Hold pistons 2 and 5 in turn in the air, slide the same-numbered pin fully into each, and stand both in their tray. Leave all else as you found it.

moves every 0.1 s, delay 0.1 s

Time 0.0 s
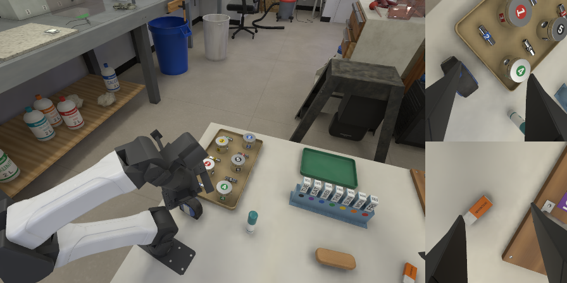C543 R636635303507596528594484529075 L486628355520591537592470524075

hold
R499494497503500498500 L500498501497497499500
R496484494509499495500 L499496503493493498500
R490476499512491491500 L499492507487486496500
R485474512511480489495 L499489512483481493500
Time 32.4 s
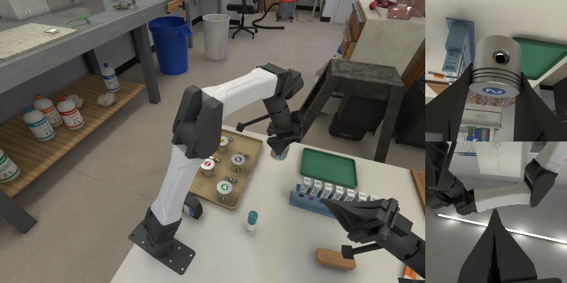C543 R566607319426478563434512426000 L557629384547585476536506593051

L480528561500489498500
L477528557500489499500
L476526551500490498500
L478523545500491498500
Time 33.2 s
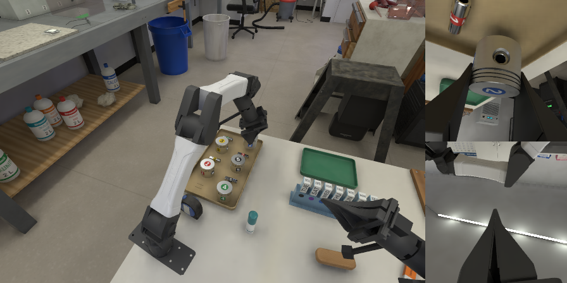C543 R566607319426478563434512426000 L542649415550585485514509599051

L498512509501499498500
L499512506
L500510504
L501506504501500498500
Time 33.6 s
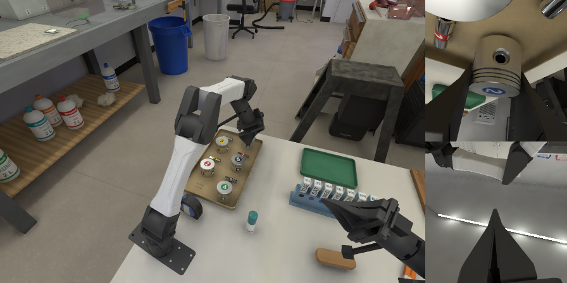C543 R566607319426478563434512426000 L541653417551585485513509599051

hold
hold
hold
L500502502501500500524
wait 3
L500502502
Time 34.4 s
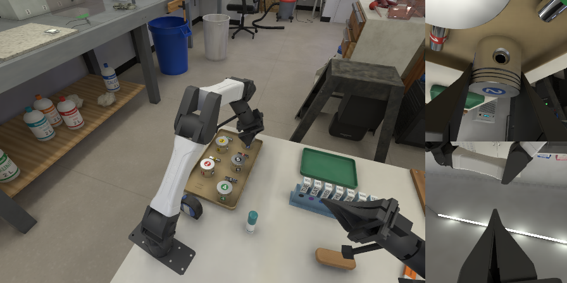C543 R566607319426478563434512426000 L541653417551585486513508599051

hold
hold
hold
R497499504499498499510 L497494502
R490498516497495498500 L492481503
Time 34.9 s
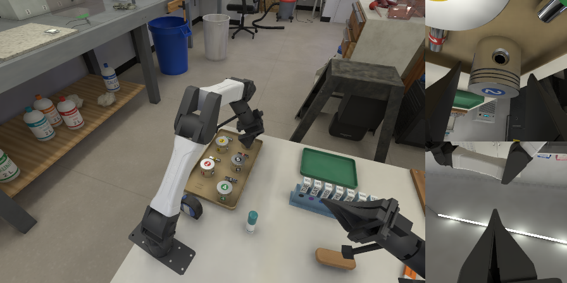C543 R565607319425478563434512426000 L541653417552585486513508599075

R482498533495491496520 L484470498500502499494
R472500547493487494500 L475463489500504498500
R467504550492485493515 L468465474499507497487
R464507547492485493500 L464472459499510496500
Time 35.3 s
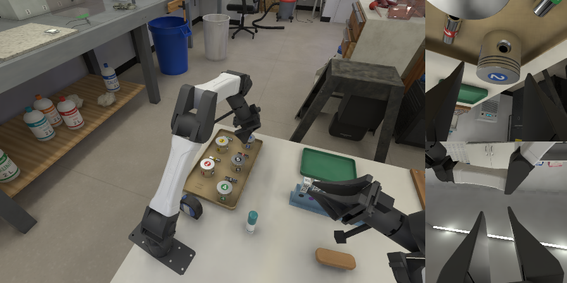C543 R557607335416488553446510416041 L533642413552584483518508598056

R467510537493487494506 L463483447499512495490
R473509526494490495500 L463492439497512494500
R482508516496493497500 L467496442497510494493
R488505510498496498500 L472498448498508495500
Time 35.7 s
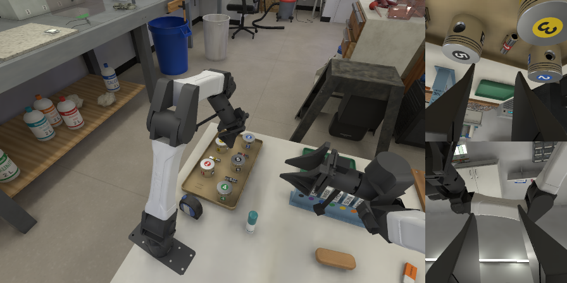C543 R547609345410497542457507410047 L521638397555580476531507595040

R493503506499497499500 L478498456499507496497
L484499464498505497500
R498501502500499500503 L489499473498503498500
L492500480499502498500
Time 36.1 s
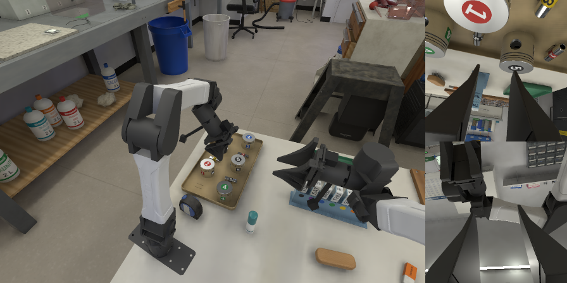C543 R545610347408498540460506409049 L513638381556577470539507592036

L494500485499502498497
L495499488
L497499492
hold
